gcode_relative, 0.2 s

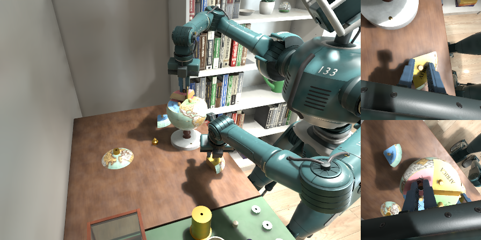R 418 -274 227, -7 -16 -98, -87 49 -1, 11. L 373 -76 45, -17 -45 -88, -94 35 1, 25. Base. Camera 704 518 616, -27 -80 -53, -95 32 -1

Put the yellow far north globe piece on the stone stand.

T1 G91 G1 X-0.2 Y0.1 Z-8.2 A0.0 B0.0 C0.0 S0.0
T2 G91 G1 X0.1 Y0.1 Z-0.5 A0.0 B0.0 C0.0 S1.9
